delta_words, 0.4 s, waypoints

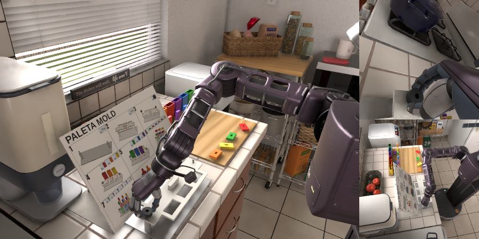R -67 563 517, 1 100 -1, -88 0 -47, 20, tips 11 21 104, 20 53 105, 6 55 105, -8 34 48, -18 34 43. Base. Camera 643, 2 48 88, 100 -3 0

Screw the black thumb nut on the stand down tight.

R right 0 cw 1 close 15t505526491i498488496m499489495r500500500l500500500 B500500500
